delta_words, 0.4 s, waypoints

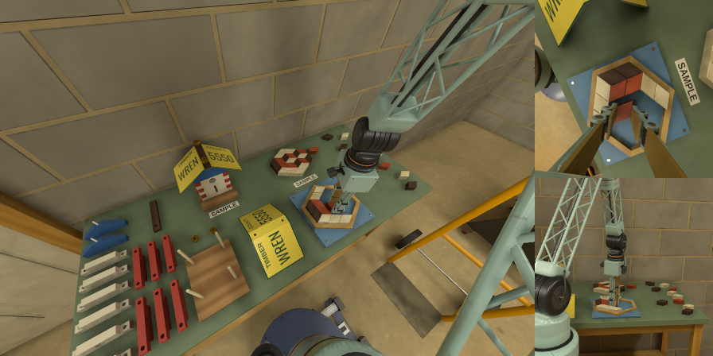R 274 617 376, 0 100 0, 3 0 100, 33. Base. Camera 671, 0 77 64, 100 0 0

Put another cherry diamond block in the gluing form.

R down 3 tipaway 0 open 15 B500500500
